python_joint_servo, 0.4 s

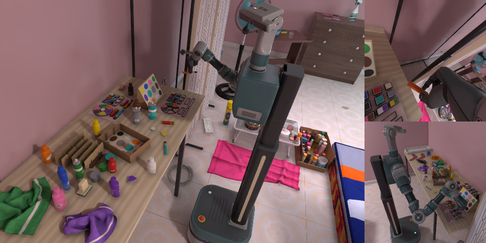R joints 12 45 11 115 16 -108 53, 461 -450 194, 0 0 -100, 53 -85 0, 1, tips 15 35 124, 16 58 126, 7 45 64, -11 42 58, -22 41 52. Torso joints 701. Base. Camera 63 1080 988, 21 -76 -61, -94 -32 9
arm.servo_j([0.210, 0.785, 0.186, 1.999, 0.276, -1.885, 0.931])
arm.gripper.move(0.001)
arm.move_thumb(0.015, 0.035, 0.124)
arm.move_index(0.016, 0.058, 0.126)
arm.move_middle(0.007, 0.045, 0.064)
arm.move_ring(-0.011, 0.042, 0.058)
arm.move_little(-0.022, 0.041, 0.052)
torso.move(0.701)
base.move(0.000, 0.000, 0.000)

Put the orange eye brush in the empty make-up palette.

arm.servo_j([-0.085, 0.730, 0.268, 2.139, 0.342, -1.649, 0.803])
arm.move_thumb(0.016, 0.041, 0.123)
arm.move_index(0.017, 0.051, 0.124)
arm.move_ring(-0.011, 0.043, 0.058)
arm.move_little(-0.021, 0.040, 0.053)
